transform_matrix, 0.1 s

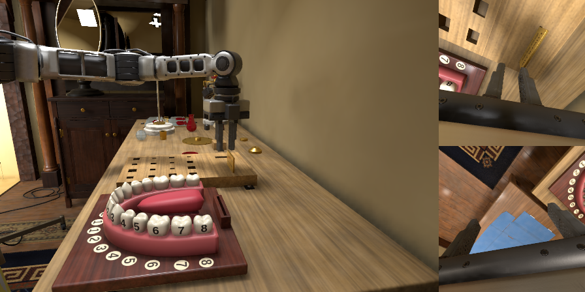R 395 -81 287, 0 0 -100, 0 100 0, 110. L 470 526 107, 0 -1 -100, 63 78 -1, 24. Base. Camera 779 -109 298, -44 86 -26, 89 46 1
right matrix: -1.000 0.000 0.000 0.395 0.000 1.000 0.001 -0.081 0.000 0.001 -1.000 0.287; gripper: 0.110
left matrix: -0.778 0.628 -0.002 0.470 0.628 0.778 -0.007 0.526 -0.003 -0.006 -1.000 0.107; gripper: 0.024
base: 0.000 0.000 0.000

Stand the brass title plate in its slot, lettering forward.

left matrix: -0.670 0.742 0.005 0.468 0.742 0.670 -0.002 0.554 -0.005 0.002 -1.000 0.100
